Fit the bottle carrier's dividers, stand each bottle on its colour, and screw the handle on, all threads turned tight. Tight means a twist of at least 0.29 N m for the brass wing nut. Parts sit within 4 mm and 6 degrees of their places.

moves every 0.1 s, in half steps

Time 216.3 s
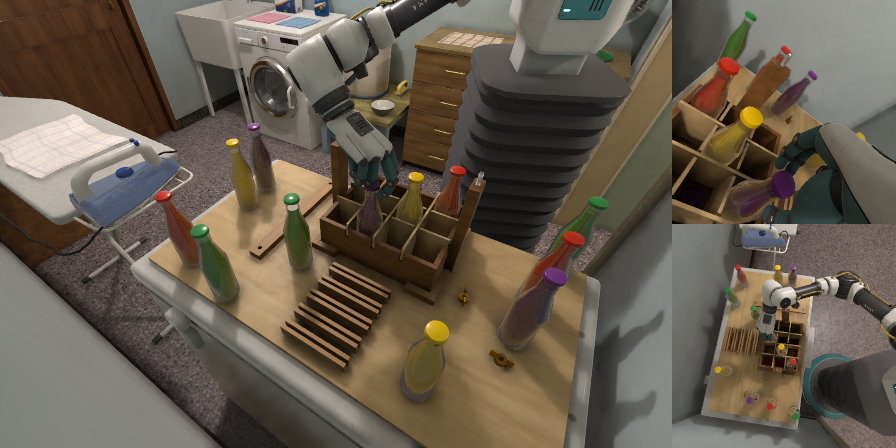C544 R513593373503600494576494436038t515521624i523574625m507574625r490541562l478540556e510559465

Rm500499500r500500502
hold
Rr500499501l500500502
Rr500499501
Rr500499501
R504490500r500500501l501500501
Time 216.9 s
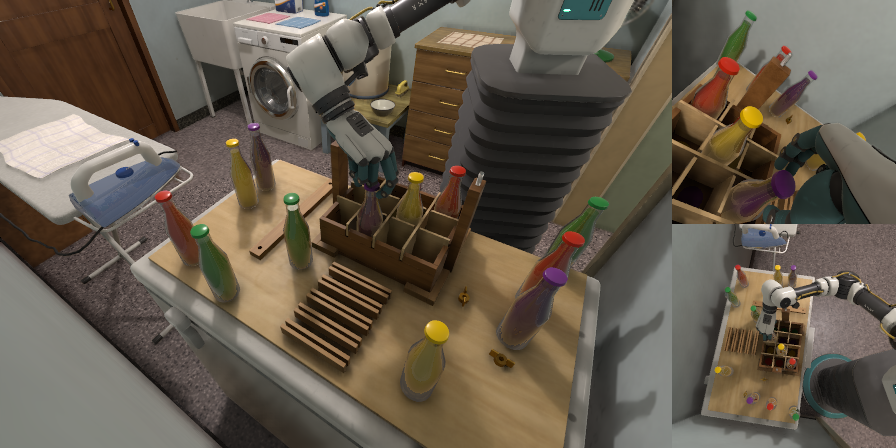C544 R513593373503600494576494436037t515521624i523573625m507573625r490540565l478539559e510559465

R504478500r500500501
R504462494
R504446480502500499500
R508440456503506496500t500499500i500501500m500501500
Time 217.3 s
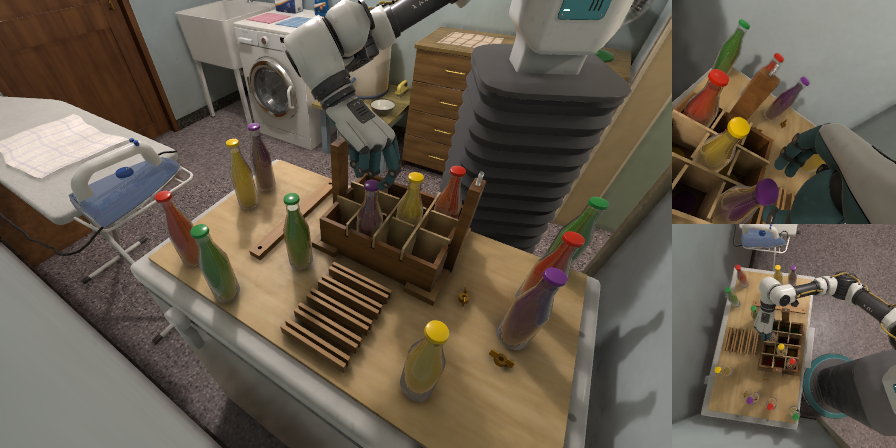C544 R513585370504600495576494435037t515521624i523573625m507573625r490540566l479539560e510559462

R514446427505516496500
R517454406506524495500
R519460394506528495500
R520464393506532495500
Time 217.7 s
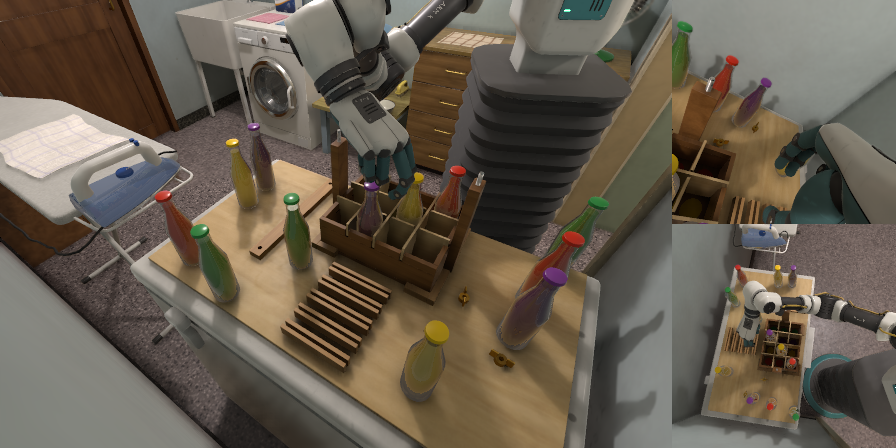C544 R516576351508600498564493423039t515520624i524574625m507574625r490540566l479539560e521566437

R522470392506534495500
R522476397506536495500
R524484400505536497500
R525494402507538501500
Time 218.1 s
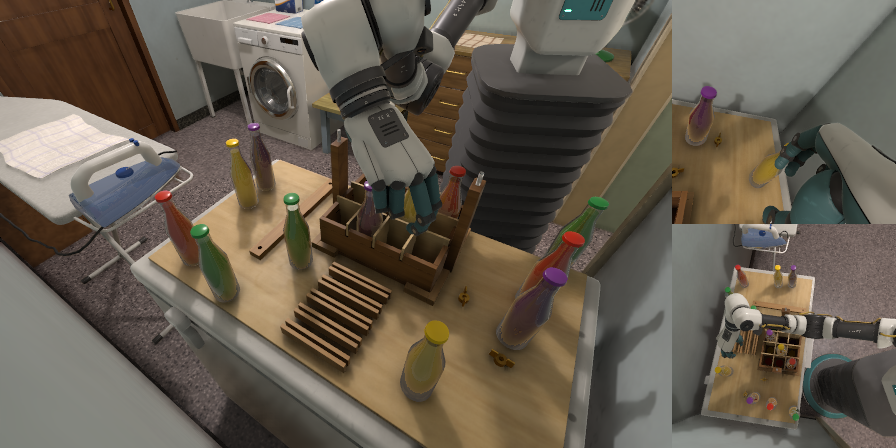C544 R521573330511599501543496410039t515520624i524574625m507574625r490540566l479539560e536562414

R527506401506538504500
R529518402505538506500
R528532405501536511500
R525542413499532516500
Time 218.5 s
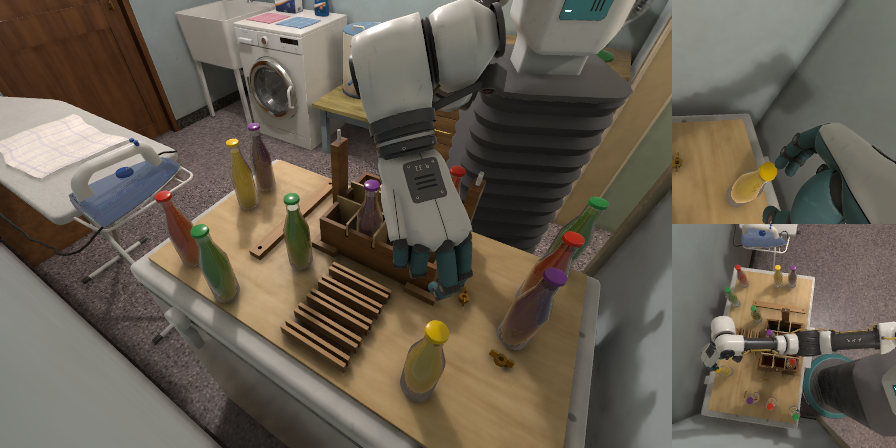C544 R526577310508600502519500402039t515520624i523574625m507574625r490540566l479539560e550555400

R521552428497524517500
R515550453498516514500
R507544477498510510500
R501528493
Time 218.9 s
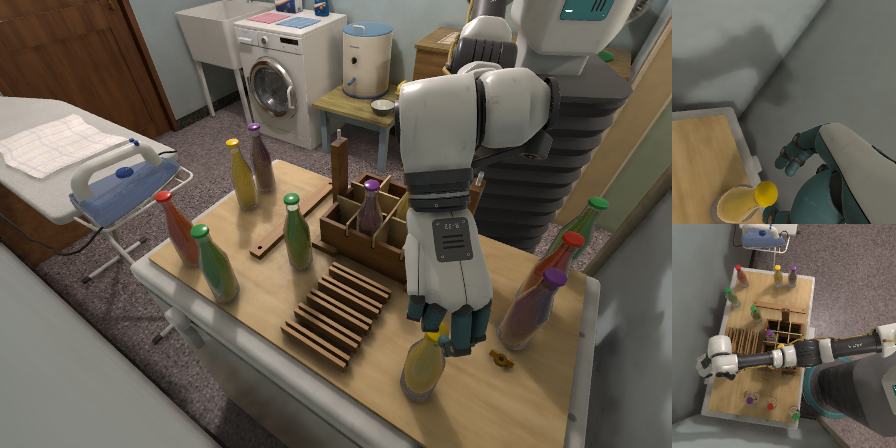C544 R528587301500600501508501400039t515520624i524574625m507574625r490540566l479539560e558551394

hold
R503500501
hold
hold
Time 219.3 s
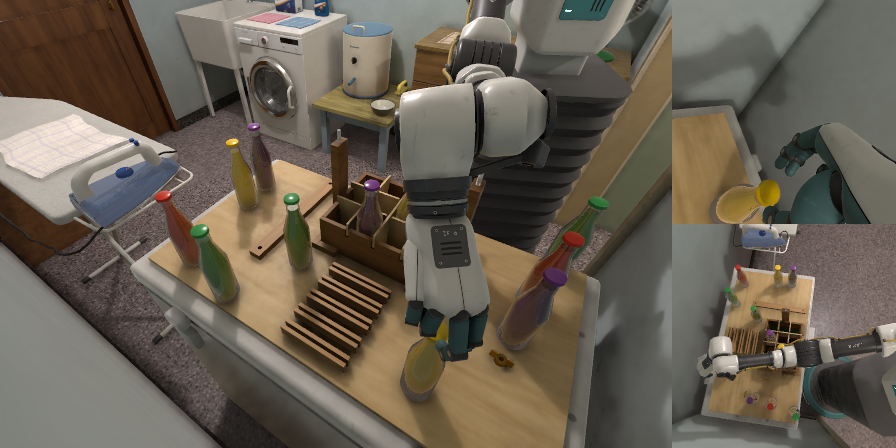C544 R528588300500600501508501400039t515520624i524574625m507574625r490540566l479539560e559551394

R504510503498500501500
R503522505
R503530505
R501524502t500504500i500495500m500495500
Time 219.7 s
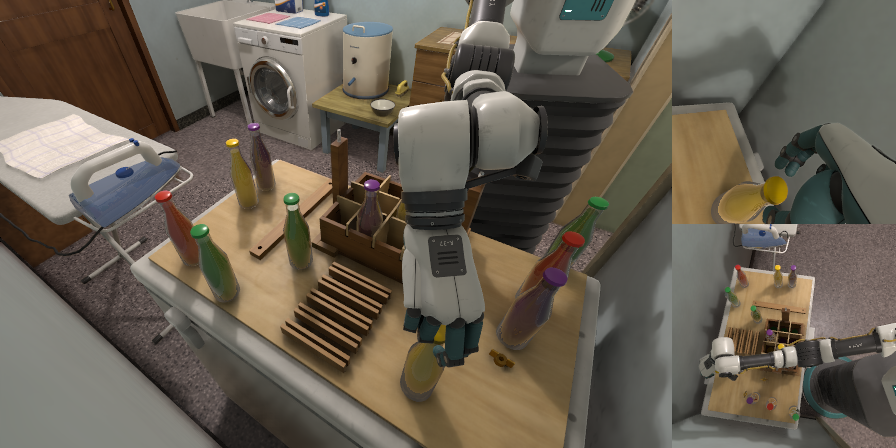C544 R528593301499600500508500400039t515520624i524574625m507574625r490540566l479539560e559553395

R504518503
R504506503m500495500
R504500503t500503500i500495500m500495500
Rt500503500i500495500m500495500
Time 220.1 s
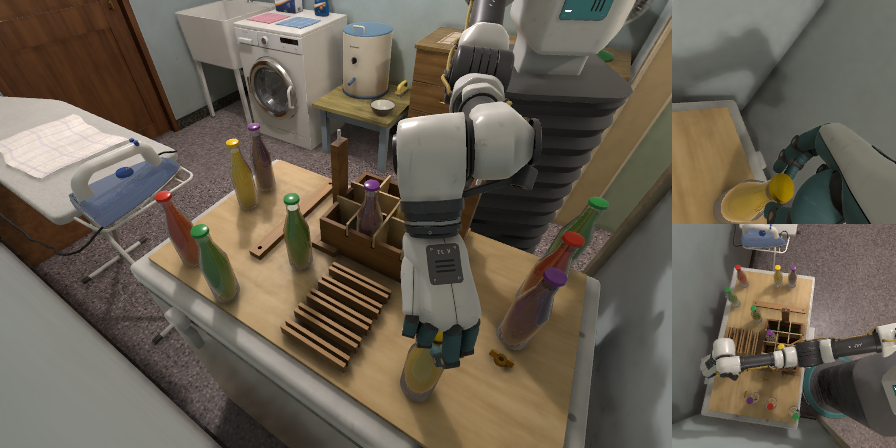C544 R528595300499600500508500400028t515524624i524568625m507567625r490540566l479539560e559554396

Rm500495500
Rt500503500i500495500m500495500
Rt500504500i500495500m500497500
Rt500499500i500495500m500500499
Rt500502500i500499500m499497499
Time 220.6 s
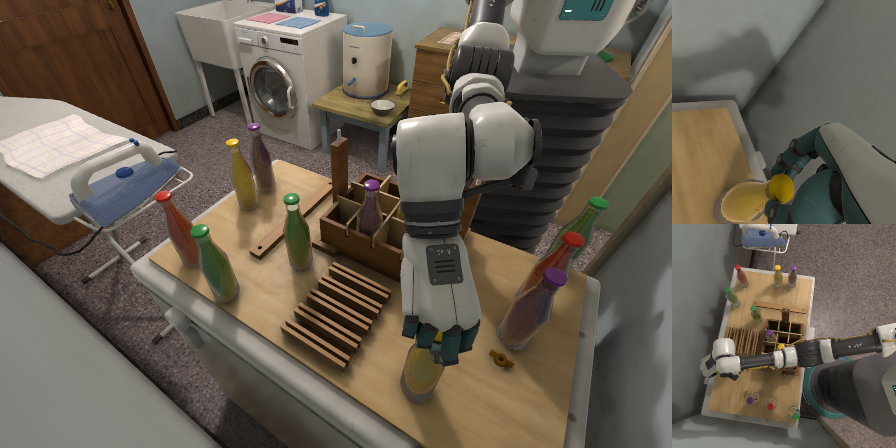C544 R528595300499600500508500400022t515526624i524563626m507564626r490540566l479539560e559554396

Rt501510498i499496499m499494498r500500498l500500498
Rt502515497i499495498m499492498r500500497
Rl501500497
Rt501514497i499493498m500492498r500500497
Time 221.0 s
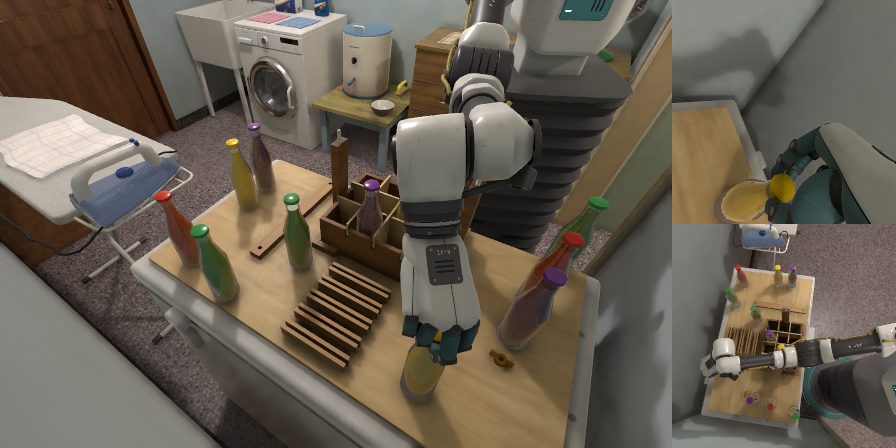C544 R528595300499600500508500400019t515528624i524562625m506562625r490540564l479539558e559554396

Rm500492497r500500497l501500497
Rt500513496
R504492505t500514496r500500497l500500498
Ri499493498r500500497l500500498
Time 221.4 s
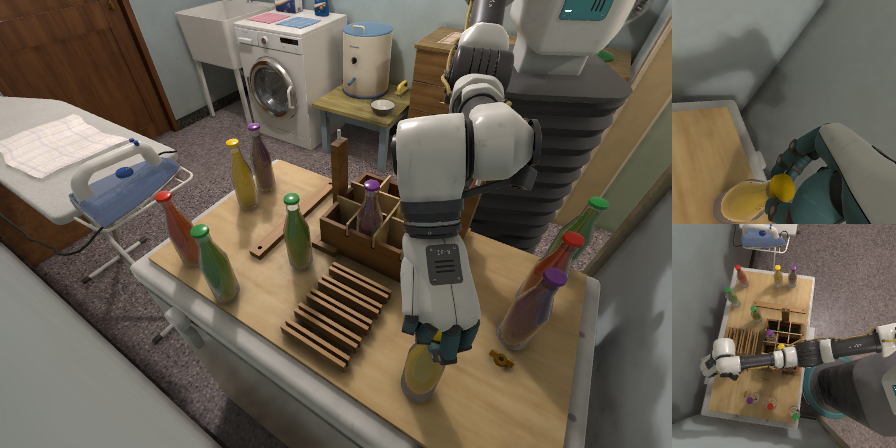C544 R528595301499600500508500400019t515528624i524561625m506562626r491540561l479539555e559554396

Rt501515496l500500498
Rm500492497r500501497l500501498
Rl500501498
Rt501516496i499492498
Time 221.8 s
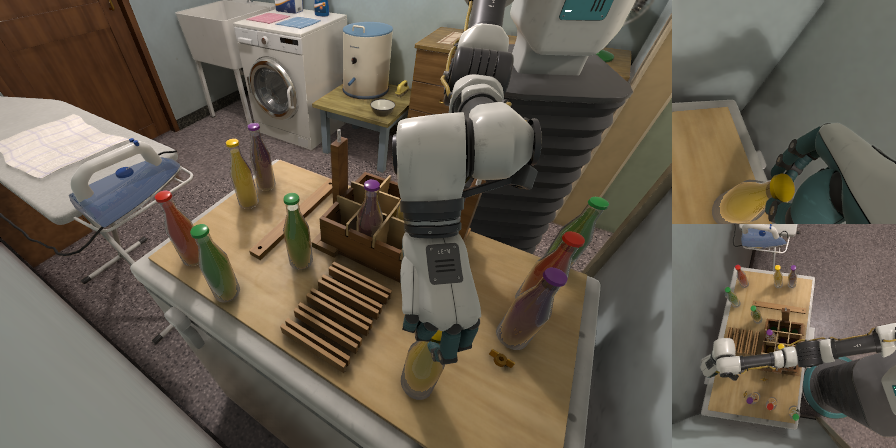C544 R528595301499600500508500400019t515528624i524561625m506562626r491541557l479540552e559555396

R504486503t501516495i499492497m500491496r499501499l500501499
R502476504t501517495
R502460508i498492497r499501499
R500442518t501518494m499490496r500502499
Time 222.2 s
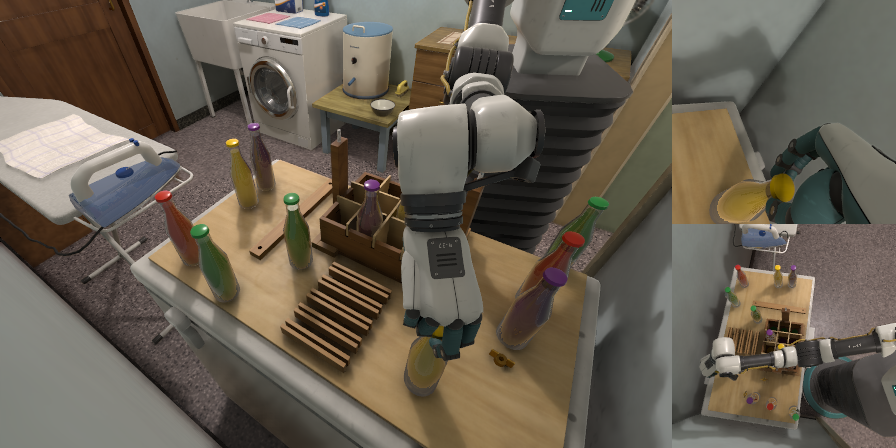C544 R528592301499600500508500400018t515528624i524561625m507562626r490542556l478541551e559554396

R496424535
R491412551499500498500
R488410568
R488414578
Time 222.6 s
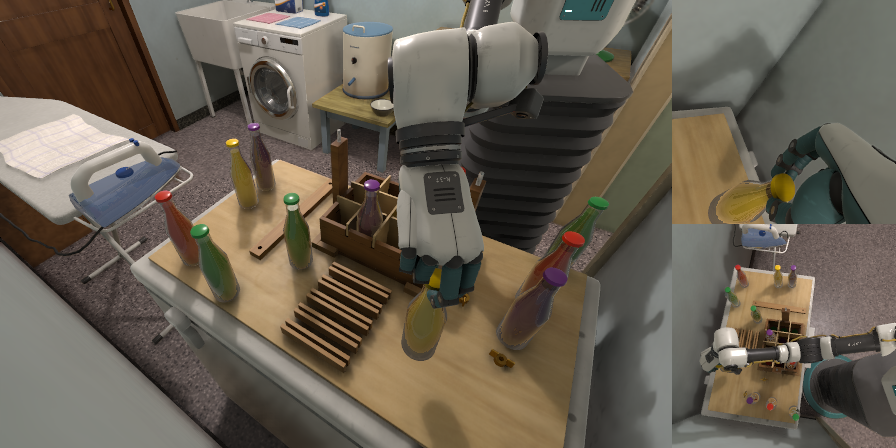C544 R526576310500600499508499400018t514529624i524561625m506562626r490543556l478541551e555559400

R491420588
R493426594
R496436599
R498442605
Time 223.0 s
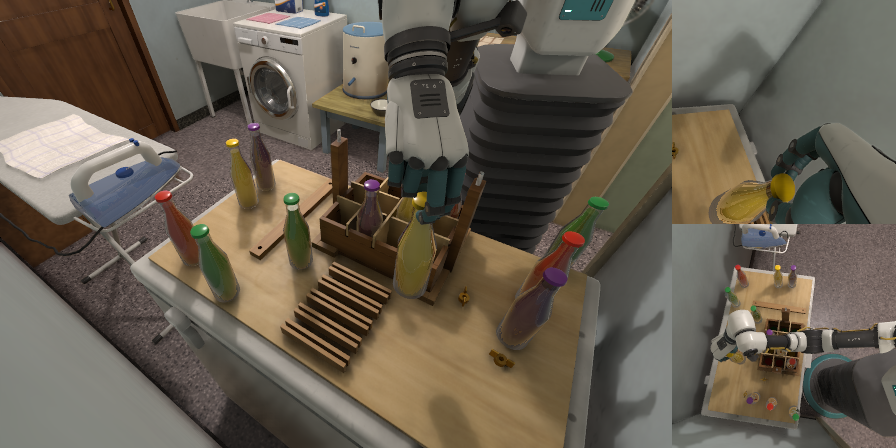C544 R524562328500600498508499400018t514529624i524561625m506562626r490543556l478541551e547565407

R502458607
R504474607
R505494604
R508512598
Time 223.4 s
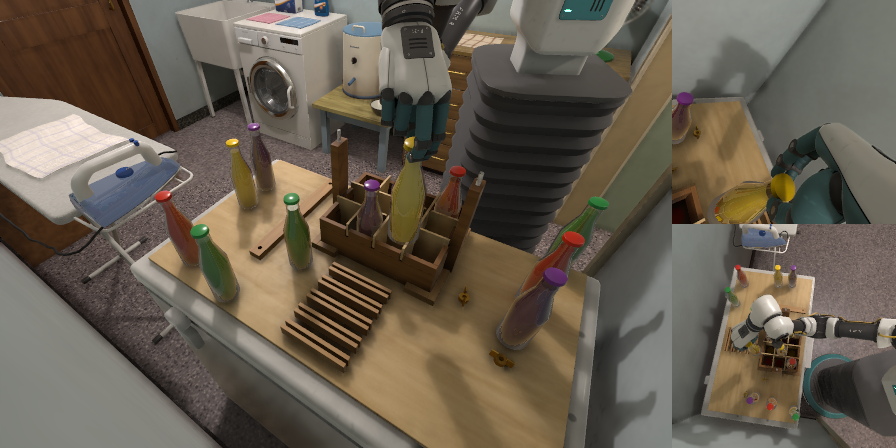C544 R524557349499600499508499400017t514529624i524561625m506562626r490543556l478541551e534570423

R511524585
R511532566
R509532542
R508528521
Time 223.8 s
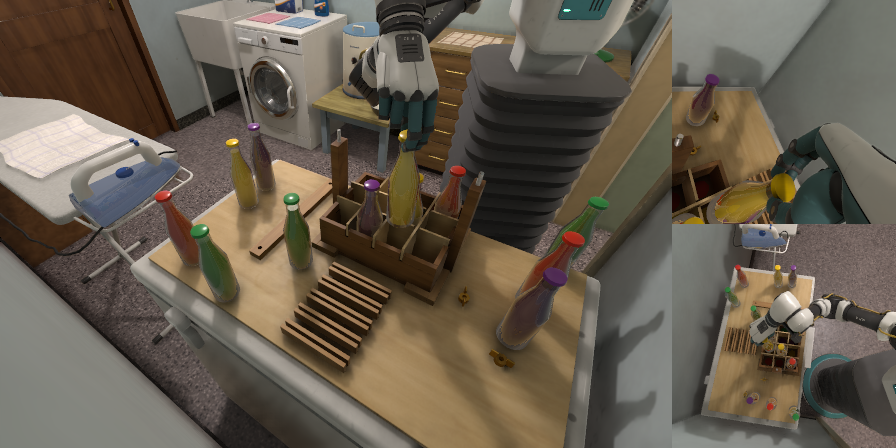C544 R525564363500600499508499400017t514529624i524561625m506562626r490543556l478541551e521570445

R505518506
hold
hold
hold
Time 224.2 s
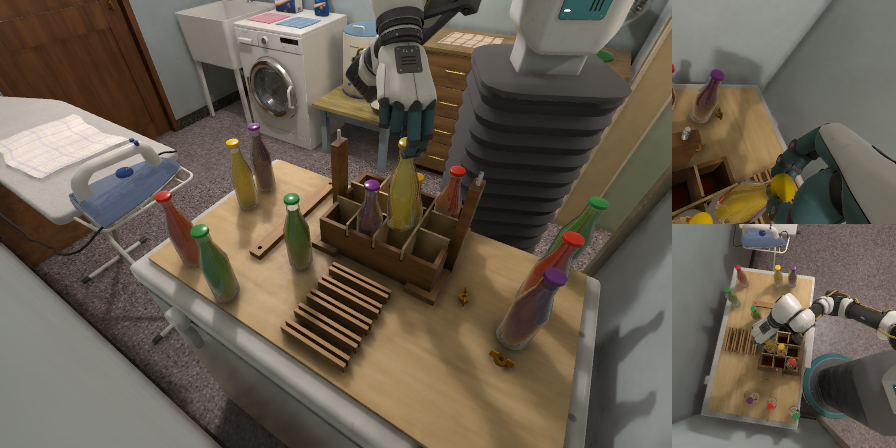C544 R526567364500600499508499400017t514529624i524561625m506562626r490543556l478541551e520571449

hold
hold
hold
R504496498
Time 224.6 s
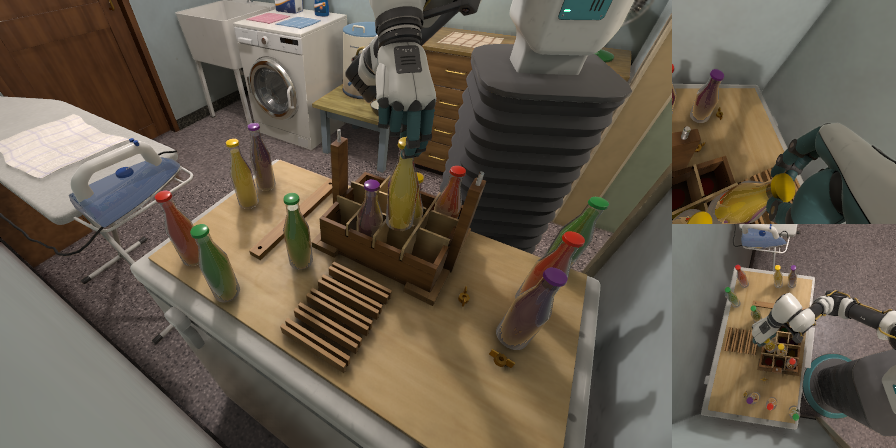C544 R526567364500600499508499400017t514529624i524561625m506562626r490543556l478541551e520571449

Rt503517495i498491497
R504496498
hold
hold
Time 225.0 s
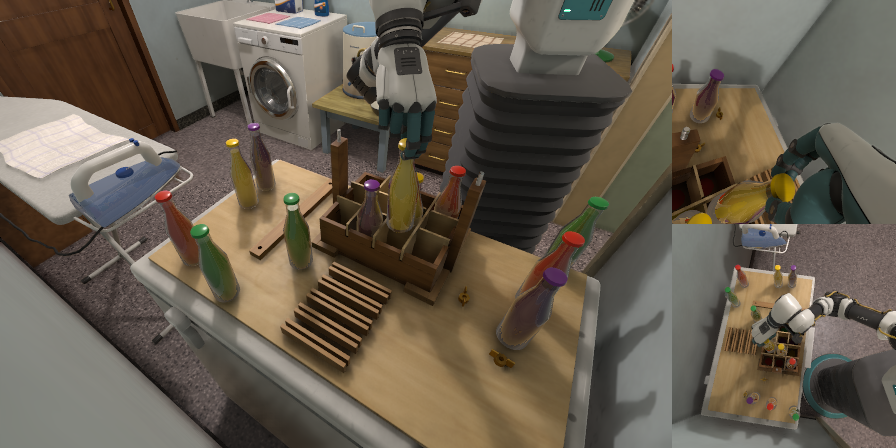C544 R526567364500600499508499400017t515529624i523561625m506562626r490543556l478541551e520571448

hold
R504496500497500504500
R505498502494500507500
R508500503491500509500
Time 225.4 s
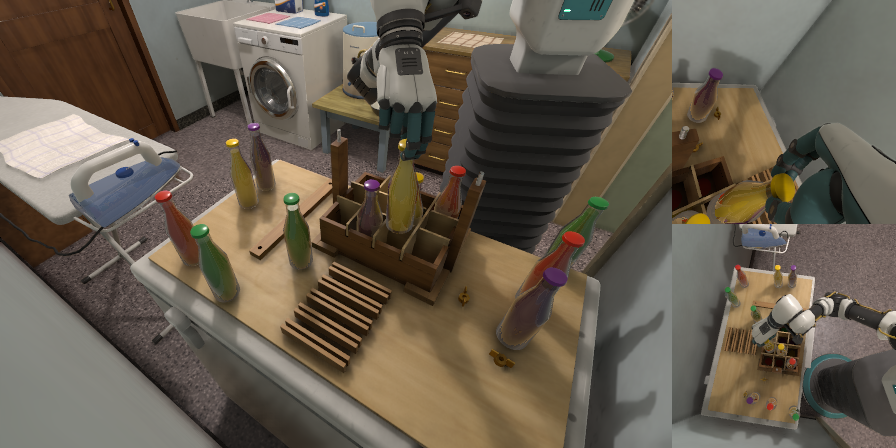C544 R526568364498600498508498400017t516529624i523561625m506562626r490543556l478541551e521572449

R505500502491500509500t500517495i499491497
R505504502
R504508500
R504512500
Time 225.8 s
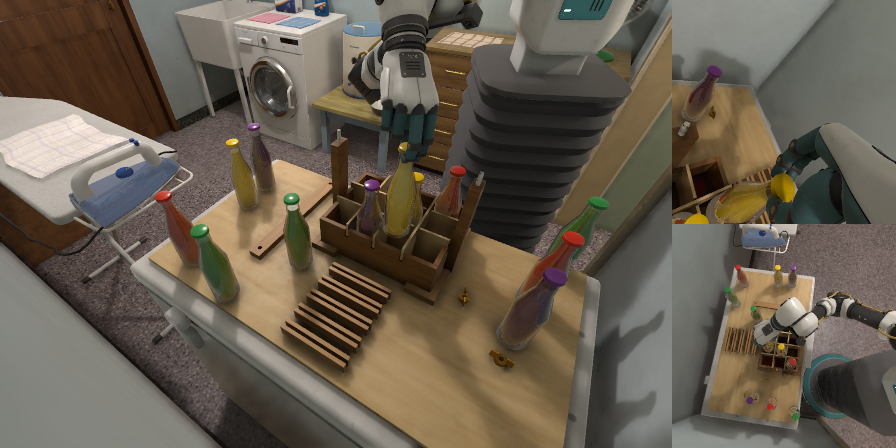C544 R526570364494600494509494401017t515529624i524561625m506562626r490543556l478541551e521573452

R503512501
R503506501
hold
hold
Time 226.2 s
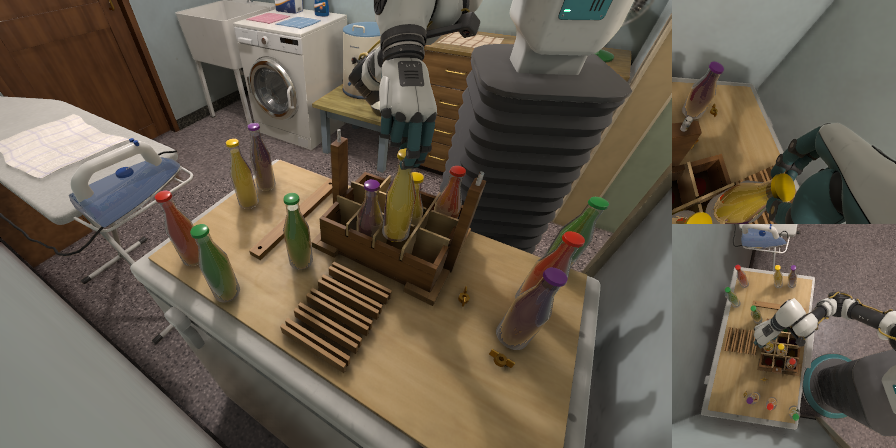C544 R526572364494600494509494401017t515529624i524561625m506562626r490543556l478541551e521574454

hold
R506504499
R506518499
R506540499501500502500
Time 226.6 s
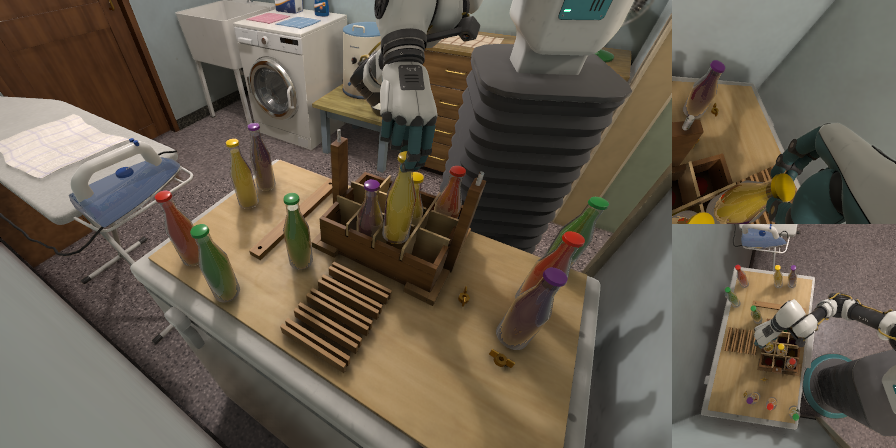C544 R526574364494600494509494401017t515529624i524561625m506562626r490543556l478541551e523576454

R504556500
R505568502
R503566501
R503550501
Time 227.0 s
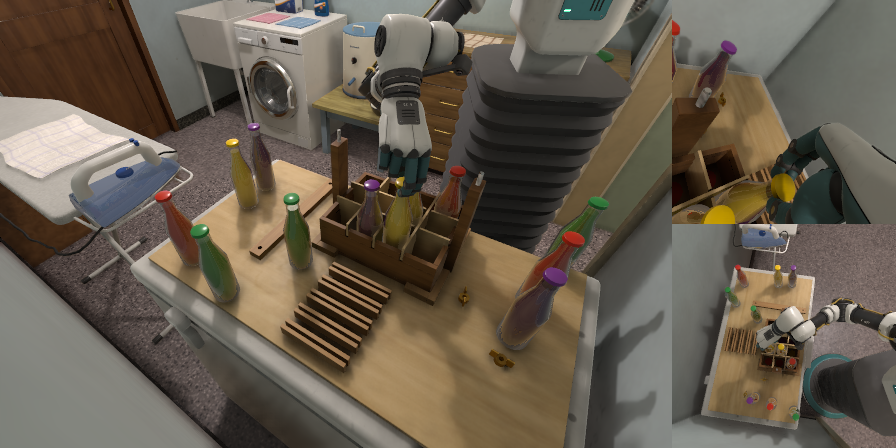C544 R526588364494600494509495401017t514529624i524561625m506562626r490543556l478541551e529582459

R503530501
R504512500
R504506500t501513497i499494498m500492497
Rt500504499i500498499m500497499
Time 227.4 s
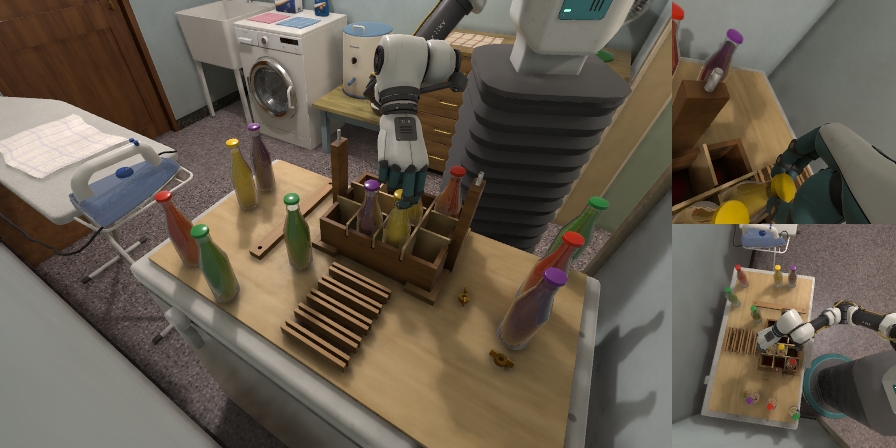C544 R527593364494600494509495401017t514529624i524561625m506562626r490543556l478541551e531585460

Rt500499500i500501500m500501500
Rt500497500i500504500m500503500
Rt500495500i500505500m500505500
Rt501491500i500511500m500512499r500498504l500500503
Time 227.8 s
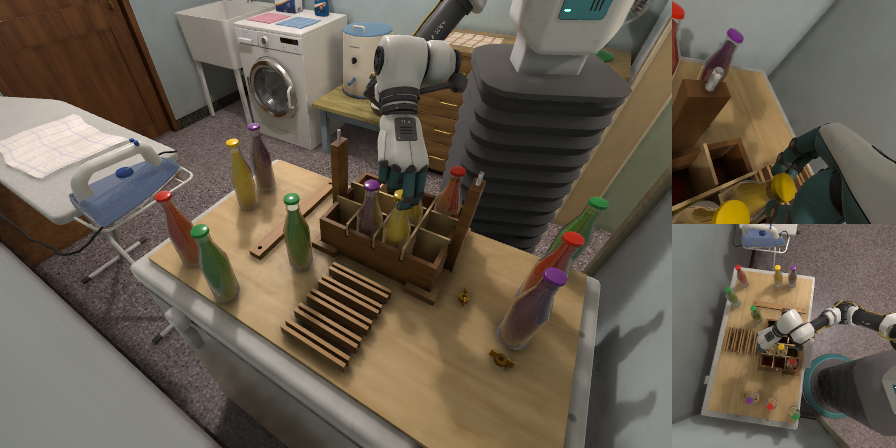C544 R526593364494600494509495401024t514526624i524564625m507565626r490543556l478541551e531585460

Rt501495500i500510500m500512499l500499503
Ri500506500m500507499r500498507l501498506
Rm499500500r500500504l500498504
Rm500497500r500500504l500500503
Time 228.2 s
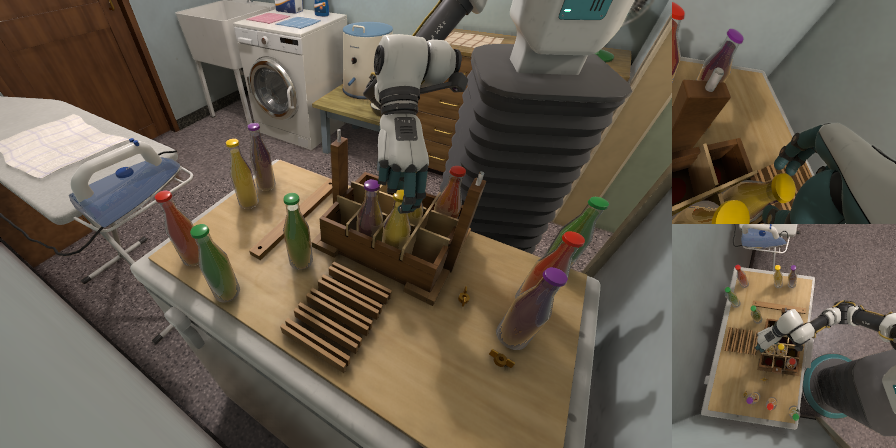C544 R527593364494600494509494401039t515520624i524573625m506575625r490541562l479539557e531585460

Rl500500502
Rr500500502
Rr500500502
Rl501500501
Rr500499501
Rr500499501
R502490499
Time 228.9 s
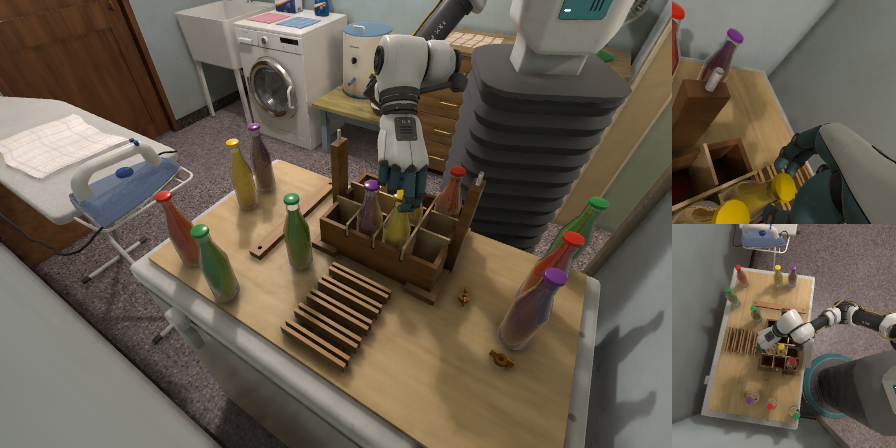C544 R526593364494600494509495401037t515520624i524573625m507573625r490540566l479539559e531585460

R502478499
R493464499
R479458497
R451460494502502499500t500499500i500501500m500501500
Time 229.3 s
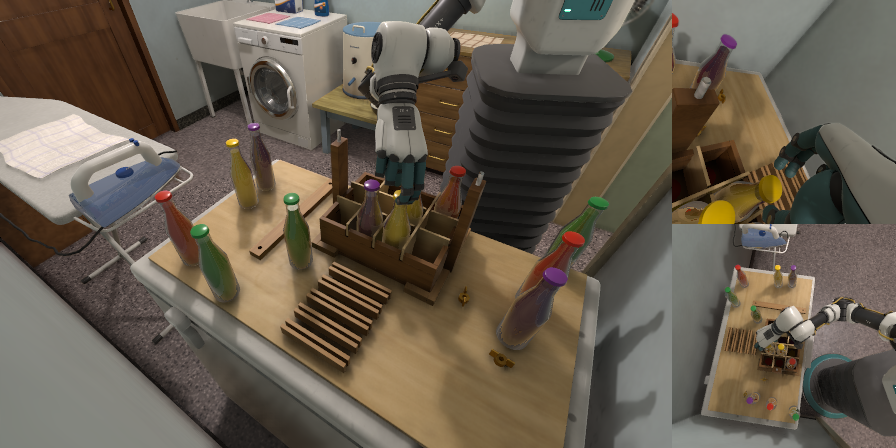C544 R525589364494600494509495401037t515520624i524573625m507573625r490540566l479539559e526580459

R421466493503504496500
R401472491503506496500
R394474490502510499500
R394478490502512499500
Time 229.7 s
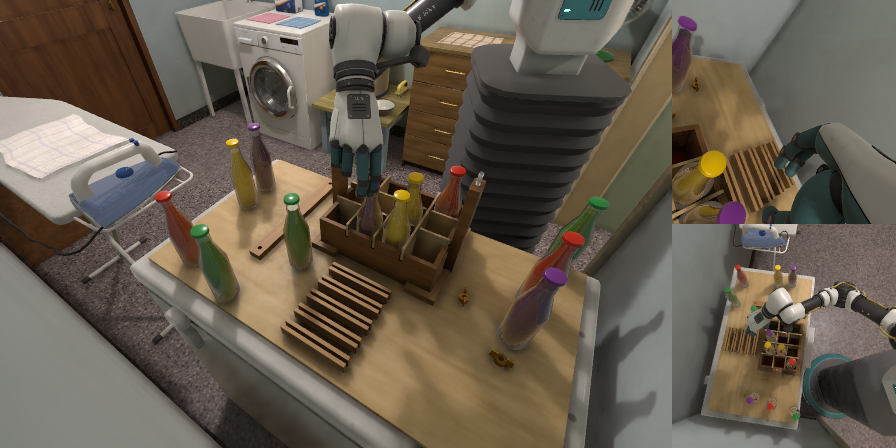C544 R506582362495600496504497400039t515520624i524574625m507574625r490540566l479539559e514567460

R391478494503514496500
R393484497503518496500
R390488501502522495500
R390494505504526494500
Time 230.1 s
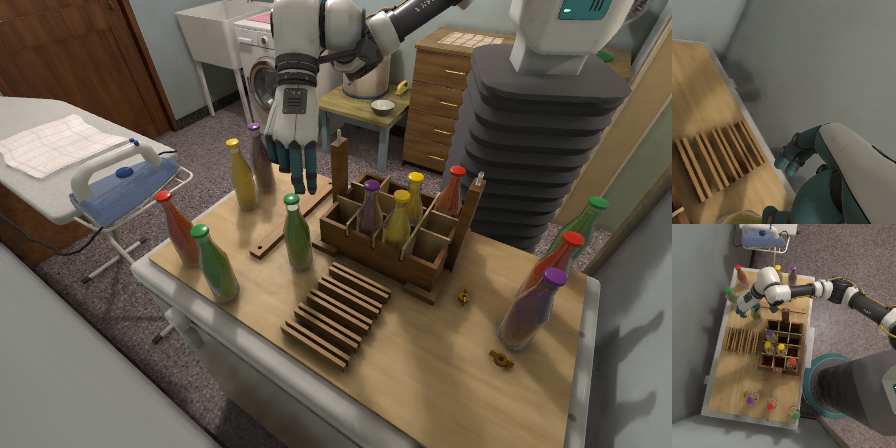C544 R483579361499600499492499400039t515520624i524574625m507574625r490540566l479539559e511560455

R388498511503530492500
R390504514502534495500
R391506518500536496500
R394508523501536497500
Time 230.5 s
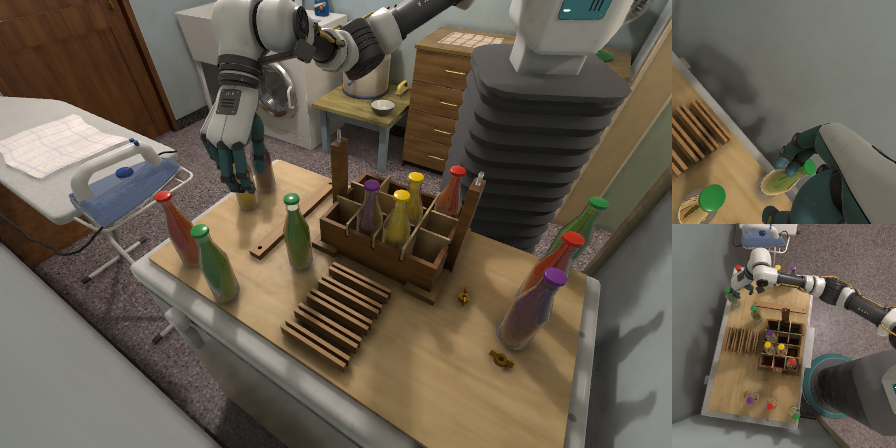C544 R462580364504600500473501404039t515520624i524574625m507574625r490540566l479539559e511556447

R397510531501536502500
R404512536501536506500
R417512539502532508500
R435510535502526508500
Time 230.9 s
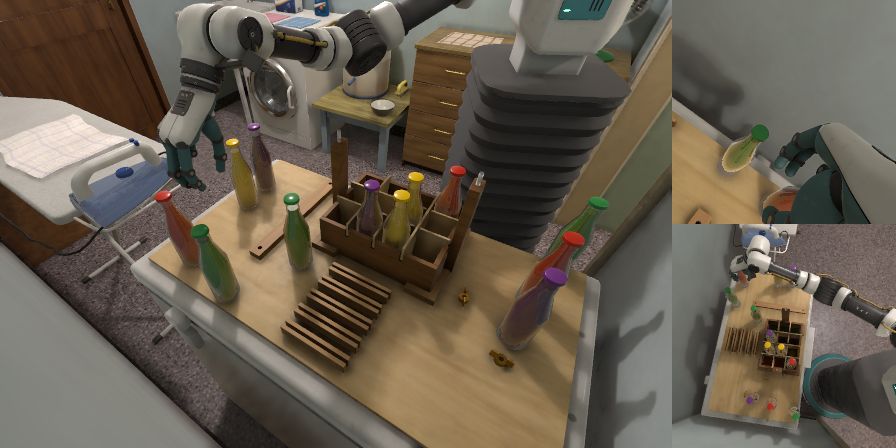C544 R439583371503600499447501415039t515520624i524574625m507574625r490540566l479539559e511551440

R456506525502518508500
R476502514501512506500
R494498505
hold
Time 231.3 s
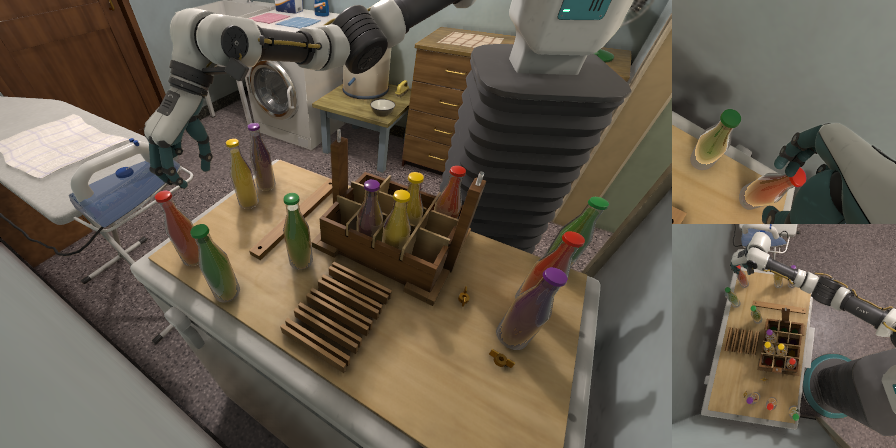C544 R432584374500600500440500420039t515520624i524574625m507574625r490540566l479539559e511550438

hold
hold
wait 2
R506494504
hold
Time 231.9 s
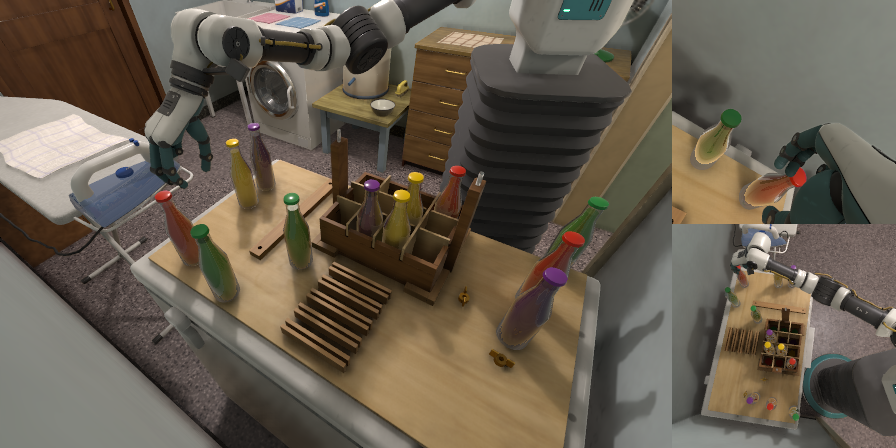C544 R432584374500600500440500420039t515520624i524574625m507574625r490540566l479539559e511550439

hold
hold
B499499501
B497495503
R504496505 B493490507
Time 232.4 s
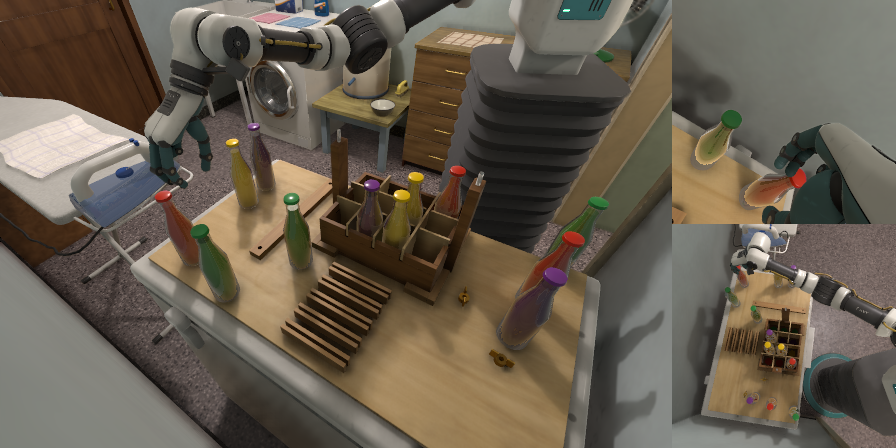C544 R432584373500600500440500420039t515520624i524574625m507574625r490540566l479539559e510550439

B489485511
B485481514
B482476516
B480473519
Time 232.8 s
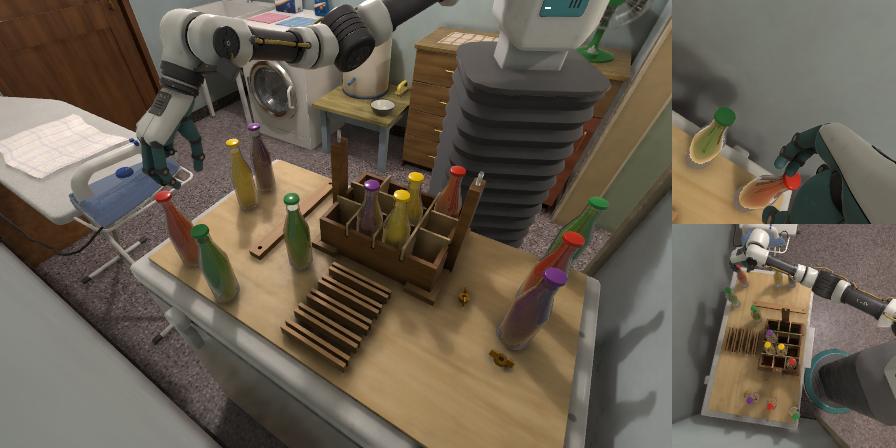C544 R428584374500600500444500417039t515520624i524574625m507574625r490540566l479539559e504550442

B478470521
B477469522
B476468522
B476468523
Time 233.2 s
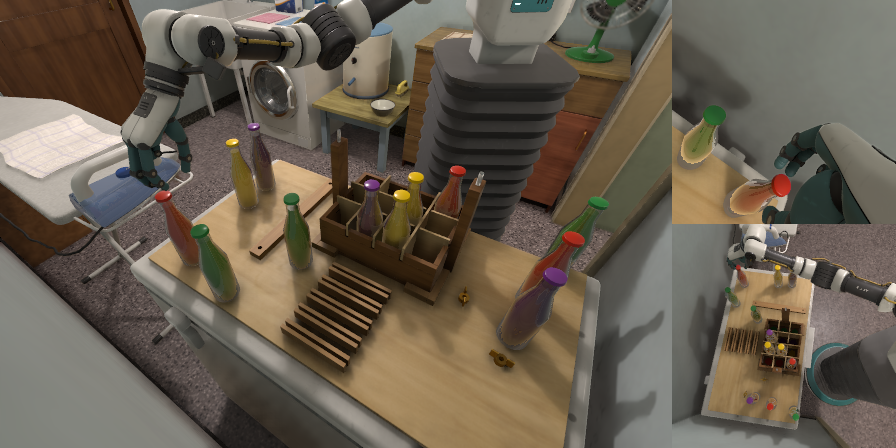C544 R423584373500600500450500414039t515520624i524574625m507574625r490540566l479539559e495550446

B477470522
B479471521
B480473519
B483477516
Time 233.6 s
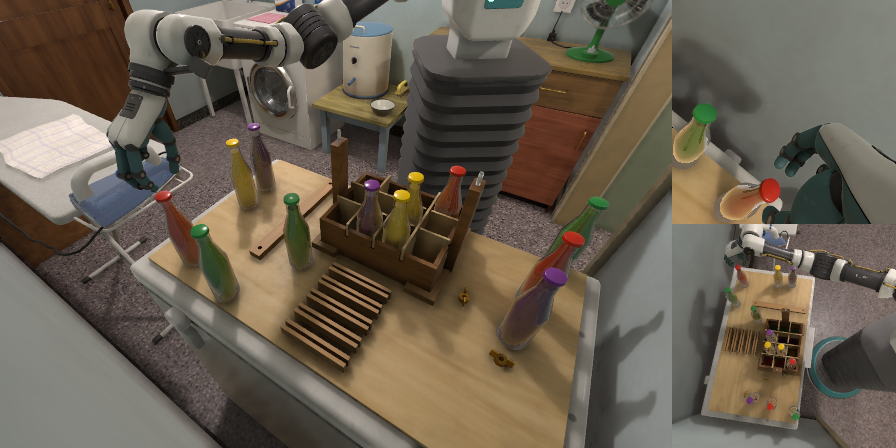C544 R418584372500600500455500411039t515520624i524574625m507574625r490540566l479539559e485550449

B486481513
B489485511
B492490507
hold
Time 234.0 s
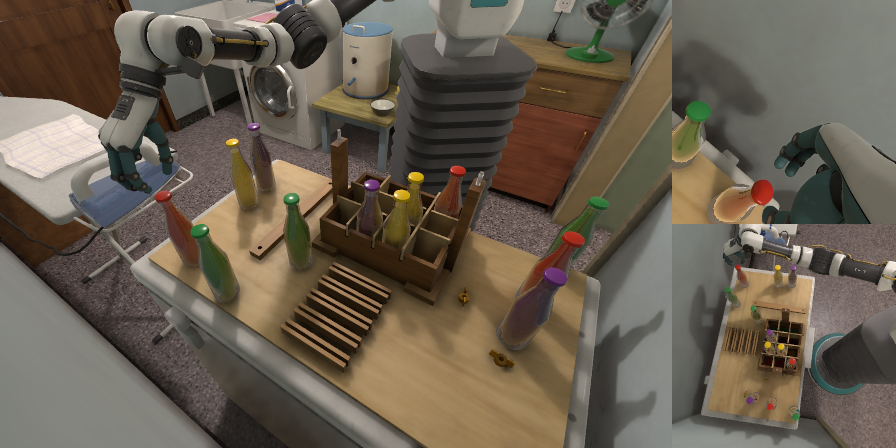C544 R416584371500600500457500410039t515520624i524574625m507574625r490540566l479539559e480550451

hold
hold
hold
hold
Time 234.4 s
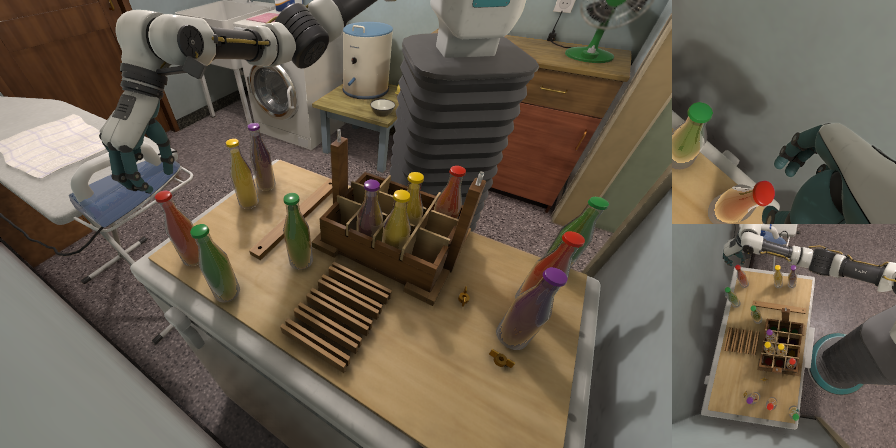C544 R416584371500600500457500410039t515520624i524574625m507574625r490540566l479539559e480550451

hold
hold
hold
hold
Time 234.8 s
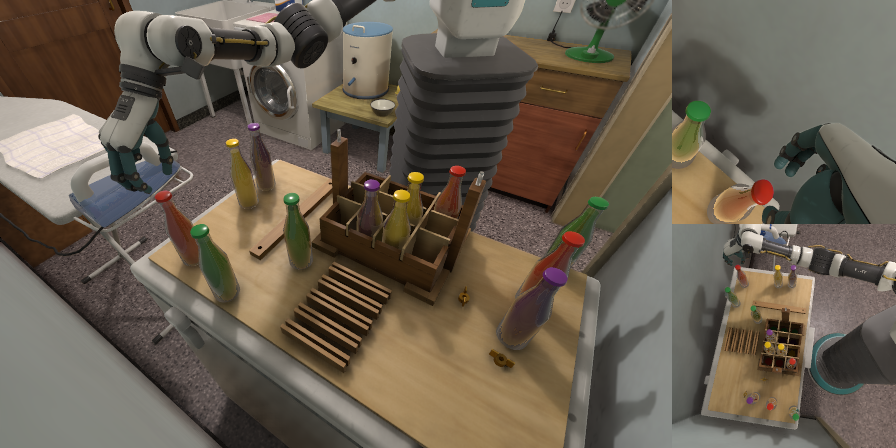C544 R416584371500600500457500410039t515520624i524574625m507574625r490540566l479539559e480550451

hold
hold
R504502500
R504510498
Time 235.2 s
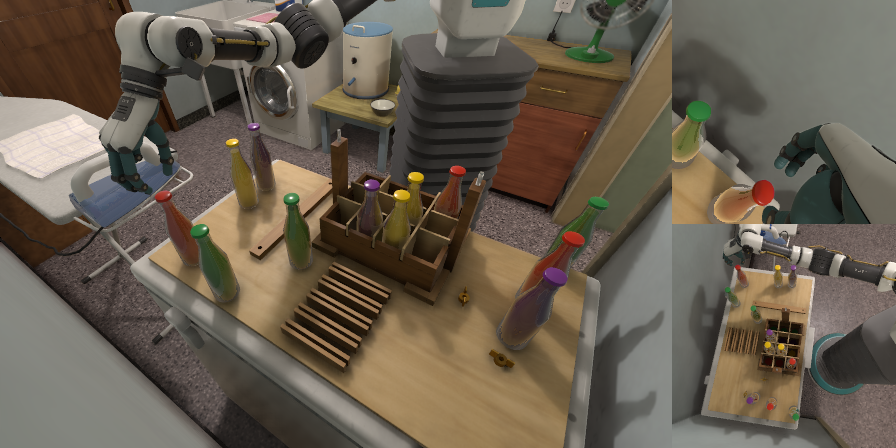C544 R416585371500600500457500410039t515520624i524574625m507574625r490540566l479539559e480550450

R505514497
R505514502
R504508505
R503500505
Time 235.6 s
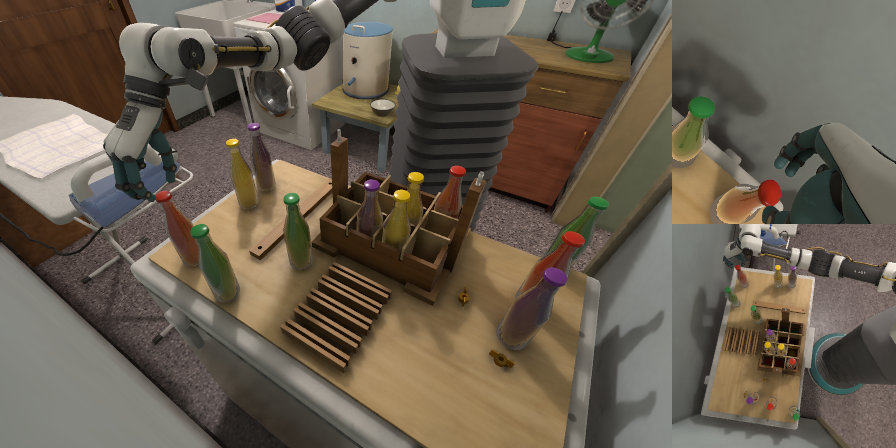C544 R416588370500600500457500410039t515520624i524574625m507574625r490540566l479539559e481551450

hold
hold
hold
R504508503
R502520504
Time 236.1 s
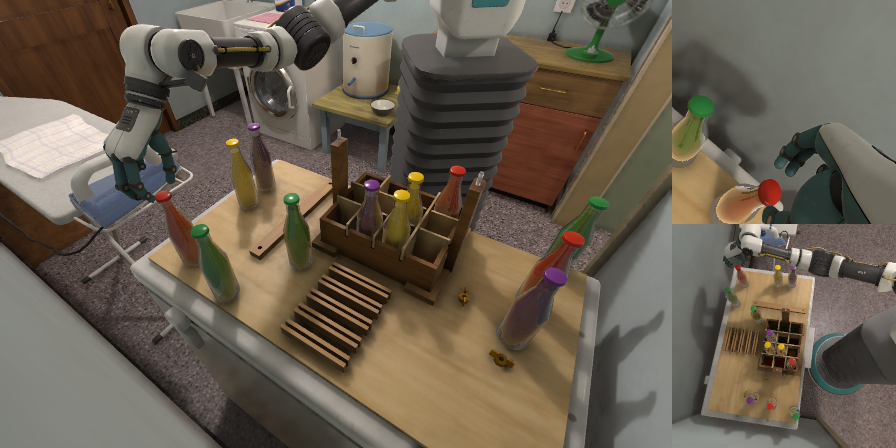C544 R416590370500600500457500410039t515520624i524574625m507574625r490540566l479539559e481551450

R504528505
R504526505t500504500i500496500m500495500
R504518505
R504506503t500504500i500496500m500495500
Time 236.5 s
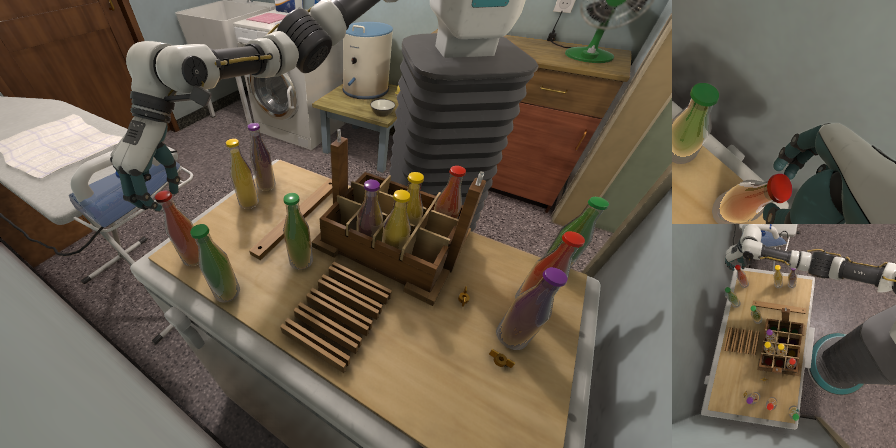C544 R416595370500600500457500410032t515523624i524570625m507570625r490540566l479539559e482552449

Rt500503500i500496500m500495500
Rt500503500i500496500m500495500
Ri500496500m500495500
Rt500498500i500496500m500495500
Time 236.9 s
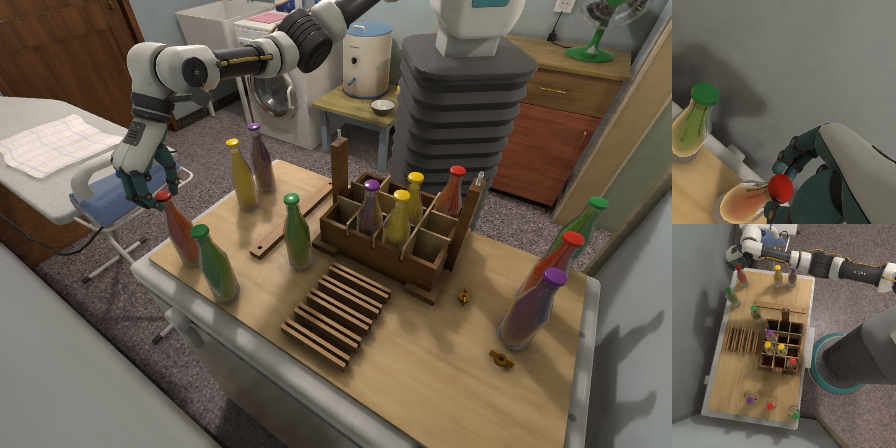C544 R416595370500600500457500410026t515525624i524566625m507564625r490540566l479539559e482552449

R504496505i500496500m500495500
Ri500496500m499500500
Ri500496500
Ri500496500
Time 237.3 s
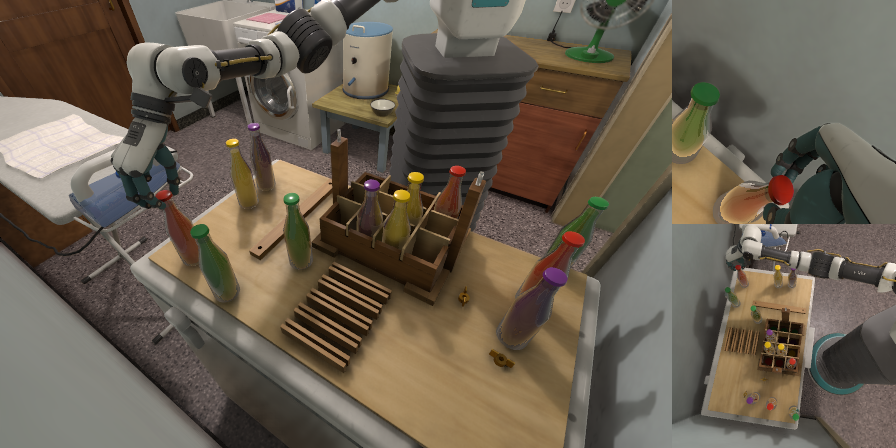C544 R416595370500600500457500410025t515522624i524562625m506564626r490540566l479539559e482552449

Ri499495500m500501500
Rt500504500i499499500m501497499
Rt501510498i499497498m500495498r500500497l500500498
hold
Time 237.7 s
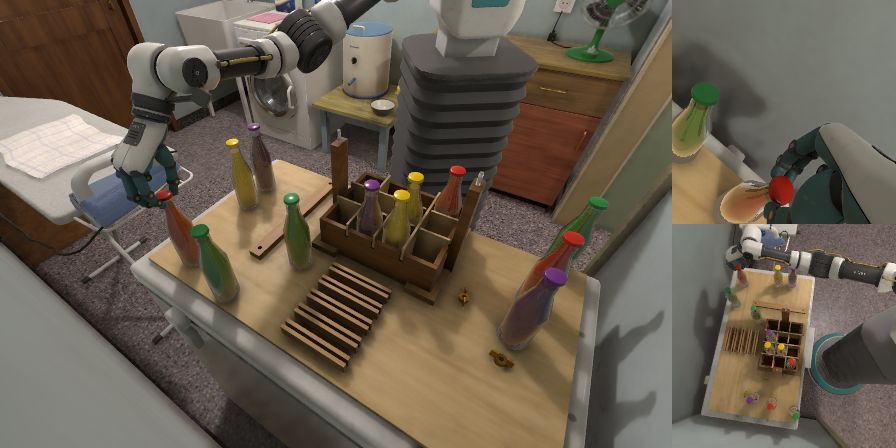C544 R416595370500600500457500410022t515525624i524561625m506562625r490540565l479539558e482552449

Ri499496498l500500497
R505492506500500500500t500509499i499495499m500495499r500500497
R505492506t500510498i499494498m500495498l501501498
Rr500500497l501501498
